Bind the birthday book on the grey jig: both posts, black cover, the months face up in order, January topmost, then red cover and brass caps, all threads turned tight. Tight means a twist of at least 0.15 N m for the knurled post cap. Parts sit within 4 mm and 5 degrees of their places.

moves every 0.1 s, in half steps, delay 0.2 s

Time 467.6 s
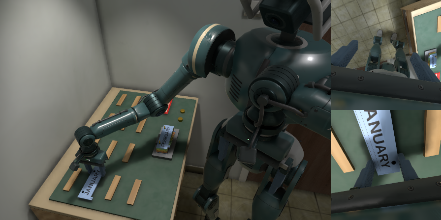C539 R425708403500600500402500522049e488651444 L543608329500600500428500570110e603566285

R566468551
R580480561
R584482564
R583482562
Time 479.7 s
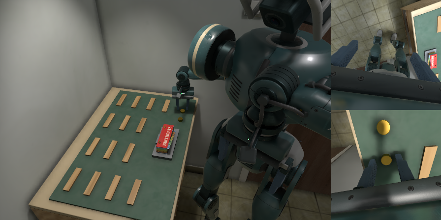C539 R519704503500600500400500504040e588632476 L543608329500600500428500569110e603566285

hold
hold
R500516500
R498530501500500500495
R497528499
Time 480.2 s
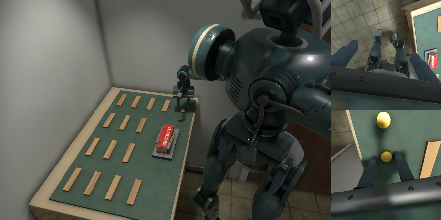C539 R520705505500600500400500504040e588633475 L543608329500600500428500570110e603566285

R500520500
hold
R500502500
hold
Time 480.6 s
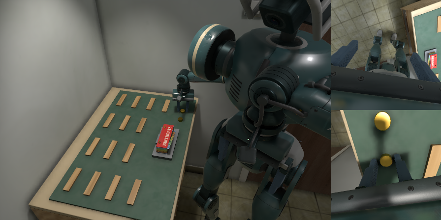C539 R519710505500600500400500504035e586635474 L543608329500600500428500570110e603566285

R500500500500500500479
hold
hold
hold
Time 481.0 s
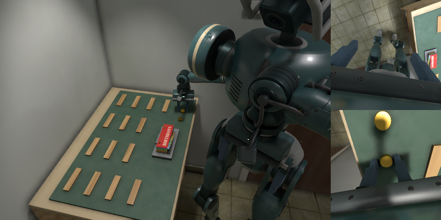C539 R519710505500600500400500504029e586635474 L543608329500600500428500570110e603566285

hold
hold
R500486500
R496472495500496500500
R484458474500480500500
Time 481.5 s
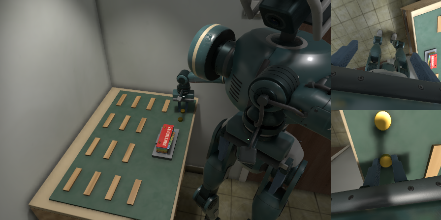C539 R520710505500600500400500504025e586635474 L543608329500600500428500570110e603566285

R471454447500458500500e503486509
R459458425500434500500e495504504
R454466416498416501500e485514505
R455472414497410499500e477520508
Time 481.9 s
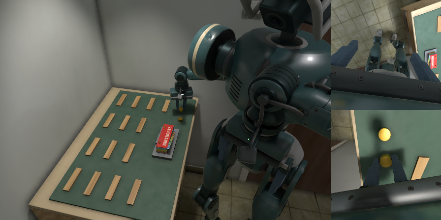C539 R516701497500600501402500482025e588632476 L543608329500600500428500570110e603566285

R457474418497408499500e471514519
R457474418498408501500e462520519
R456474416498410501500e454518531
R456480416498422501500e439518538
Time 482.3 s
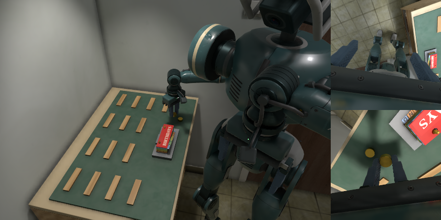C539 R506695479500600500434500425025e583635478 L543608329500600500428500570110e603566285

R458488421500438500500e429512546
R469498441500464500500e442510533
R482506466498486501500e465510510
R493508486
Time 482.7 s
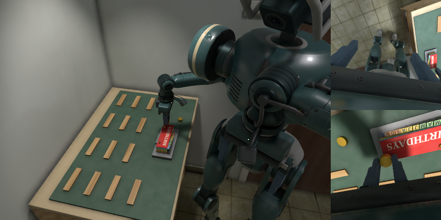C539 R498691462500600501482501402025e571639486 L543608329500600500428500570110e603566285

hold
hold
hold
R501502502
R501504502
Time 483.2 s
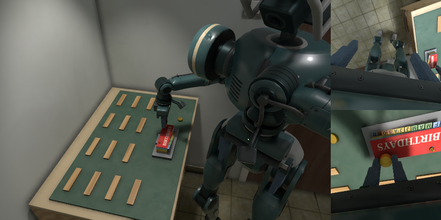C539 R496692459500600500484500401025e567640487 L543608329500600500428500570110e603566285

R501508502
R502512499
R502512499
R500510500
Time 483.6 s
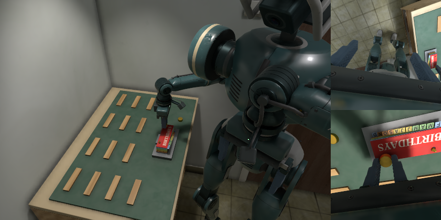C539 R496694459500600500484500401025e567640487 L543608329500600500428500570110e603566285

R500506500
hold
hold
R500504500500508500500
R500502500500522500500
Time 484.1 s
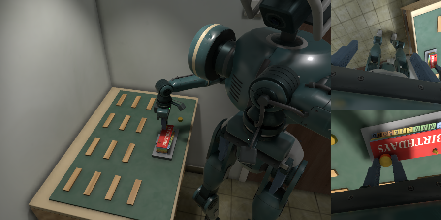C539 R496695459499600500484500401025e567640487 L543608329500600500428500570110e603566285

R502504499499560498500e515532452
R502504499499598498500
R501504497499616498500e516542425
R501504497501620497500e507526453
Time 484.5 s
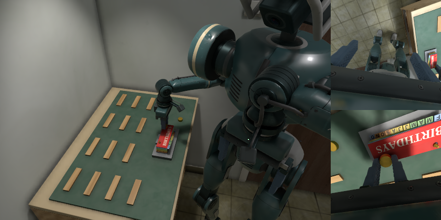C539 R496695459500600500464500407025e569643482 L543608329500600500428500570110e603566285

R502504499501622497500e502506489
R503504501499622498500e501500502
R503504501499622498500e501502497
R502504499501622497500e499502498
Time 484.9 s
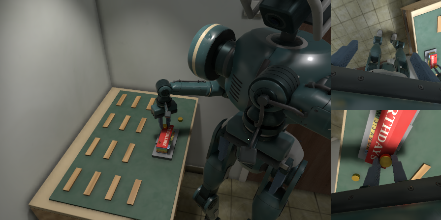C539 R496695459499600500406499467025e570649473 L543608329500600500428500570110e603566285

R502504499501622497500e499498503
R502504499499622498500e498500501
R502504499499622498500e499502498
R502504499499622498500e498500501
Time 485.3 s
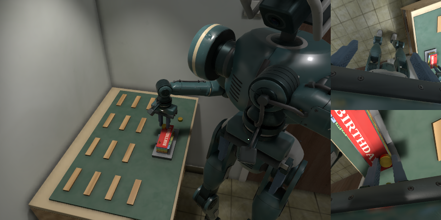C539 R496695459499600501415499553025e571649473 L543608329500600500428500570110e603566285

R502504499499622498500e500500500
R502504499499622498500e501502496
R503504501499620498500e501502496
R503504501499620498500e501498502
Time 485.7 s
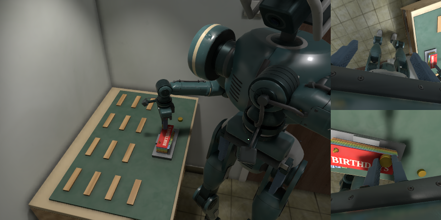C539 R496695459499600501488499599025e570649473 L543608329500600500428500570110e603566285

R503504501499622498500e501498502
R503504501501622497500e501498504
R503504501501622497500e500500500
R503504501501622497500e501502497
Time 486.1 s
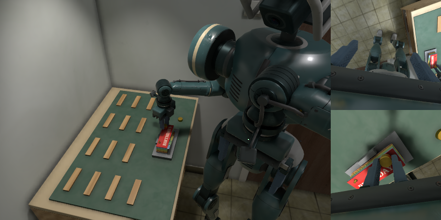C539 R496695459499600500569501572025e571649472 L543608329500600500428500570110e603566285

R504504501501622497500e501498502
R504504501499622498500e501498502
R504504501499622498500e501502497
R504504501499618498500e500500500
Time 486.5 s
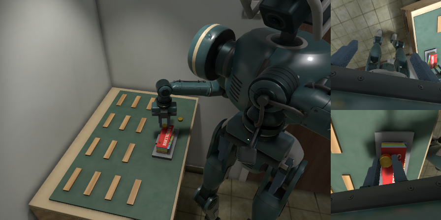C539 R496695459499600500600501492025e571649472 L543608329500600500428500570110e603566285

R504504499499588496500e501502496
R504504499499554496500e498502494
R504504499499526498500
R504504499499510498500
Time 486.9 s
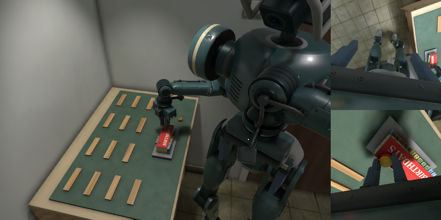C539 R496695459499600500564501423024e571649472 L543608329500600500428500569110e603566285

hold
hold
R500500500500500500500
hold
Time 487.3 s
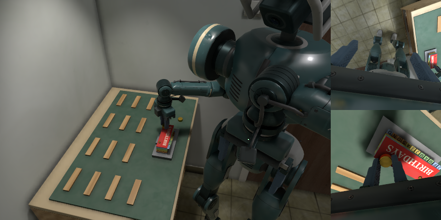C539 R496695459499600500555501416024e571649471 L543608329500600500428500570110e603566285

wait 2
R502502499499498498511
R502502499499490498500
R500502500500452500500
R498500501500412500500e485460573
R499498503500392500500
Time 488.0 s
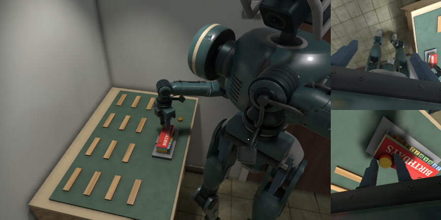C539 R496695459500600500557500418035e571649472 L543608329500600500428500570110e603566285

R499498503498388501500
R500500500498388501500e476454564
R500500500500388500500e486476532
R500500500500388500500e496496508
